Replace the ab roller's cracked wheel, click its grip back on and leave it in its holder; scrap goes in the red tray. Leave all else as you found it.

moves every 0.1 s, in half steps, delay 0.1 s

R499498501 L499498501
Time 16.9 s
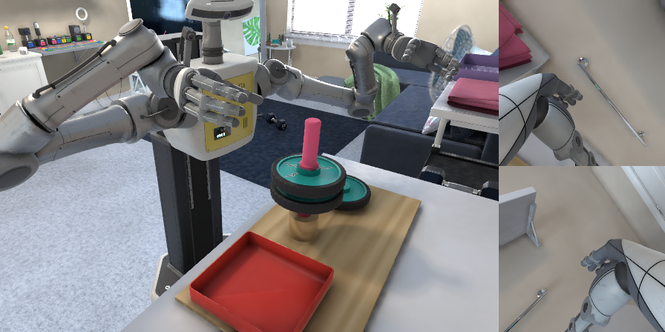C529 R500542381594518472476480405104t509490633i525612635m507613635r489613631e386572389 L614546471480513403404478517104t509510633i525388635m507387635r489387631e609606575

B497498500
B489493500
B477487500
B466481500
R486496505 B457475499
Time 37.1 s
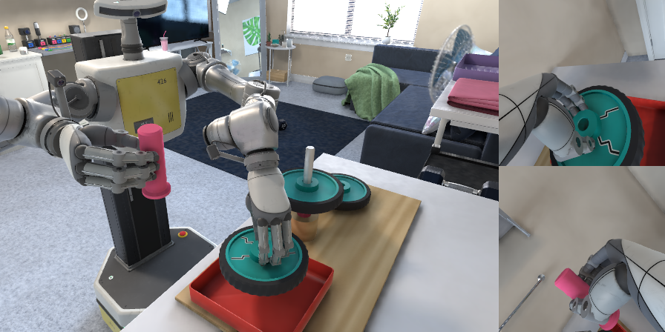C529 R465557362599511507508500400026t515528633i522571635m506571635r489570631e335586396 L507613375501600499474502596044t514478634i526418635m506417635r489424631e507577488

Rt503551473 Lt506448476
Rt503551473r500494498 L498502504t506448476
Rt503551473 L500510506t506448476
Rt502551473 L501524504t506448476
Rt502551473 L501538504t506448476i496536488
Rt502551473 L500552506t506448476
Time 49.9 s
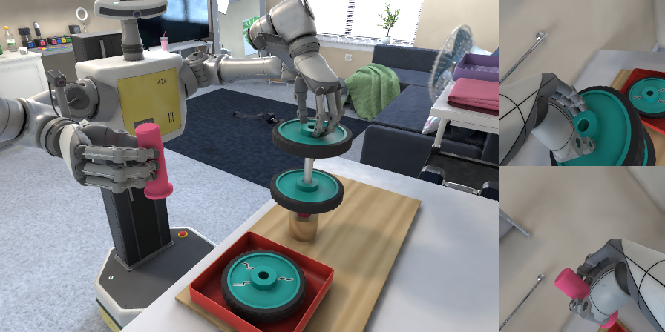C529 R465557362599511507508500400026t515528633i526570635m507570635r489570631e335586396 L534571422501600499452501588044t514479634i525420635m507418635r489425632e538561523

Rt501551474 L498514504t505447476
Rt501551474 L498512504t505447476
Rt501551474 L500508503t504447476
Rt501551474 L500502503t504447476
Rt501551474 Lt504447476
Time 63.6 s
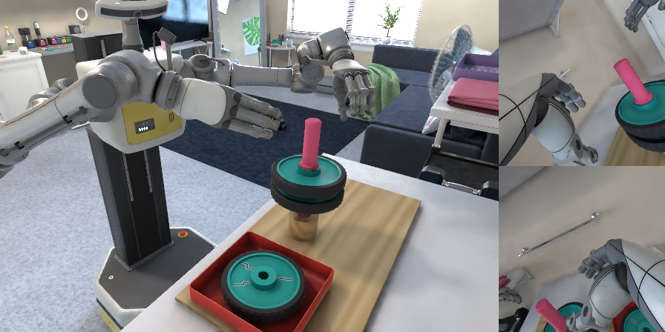C529 R504555399571546553562495422069t512508634i525594636m506594635r489594631e375573386 L561573450507588454487547587070t512492634i525406636m507406636r489406631e551583573

hold
hold
hold
hold
hold
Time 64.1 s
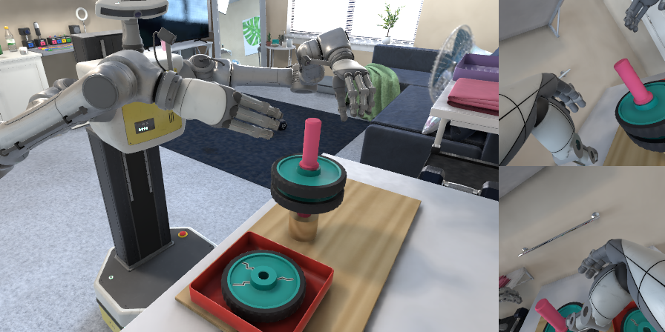C529 R505555399571546553562495422069t512508634i525594636m506594635r489594631e375573386 L561573450507588454487547587070t512492634i525406636m507406636r489406631e551583573

done
